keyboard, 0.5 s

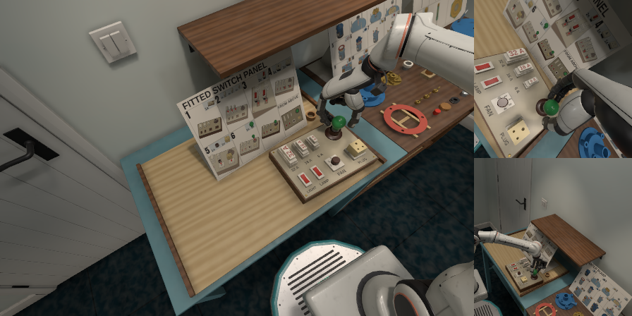R 295 580 476, 26 95 -17, -77 31 55, 49, tips 21 31 177, 34 102 178, 9 102 178, -14 57 94, -30 55 84. Base. Camera 701, -8 85 51, 100 9 0

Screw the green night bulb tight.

> d1 s1 q28 x10 thumb 1 8 0 index 0 -6 0 middle 0 -2 0
